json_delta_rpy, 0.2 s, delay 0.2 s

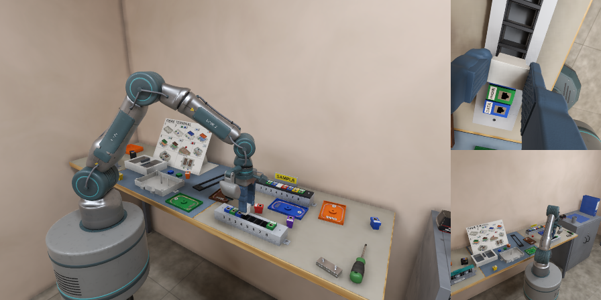R 189 -534 90, 0 0 -100, -96 27 0, 36. Base. Camera -597 -756 597, 89 33 -32, 35 -94 0

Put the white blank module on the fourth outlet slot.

{"arm": {"position": {"x": 0.5, "y": 1.0, "z": -0.6}, "grip": 0.30}}
